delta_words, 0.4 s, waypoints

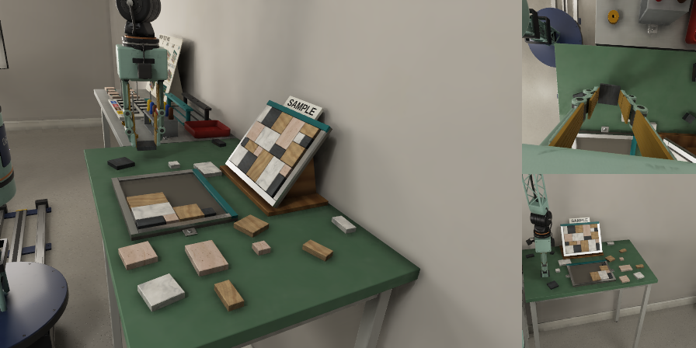R -299 318 970, 0 100 1, 92 -1 40, 50. Base. Camera 384, 3 38 92, 100 -8 0

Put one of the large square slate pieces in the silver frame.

R right 33 up 1 near 153 ccw 3 close 5 B500500500
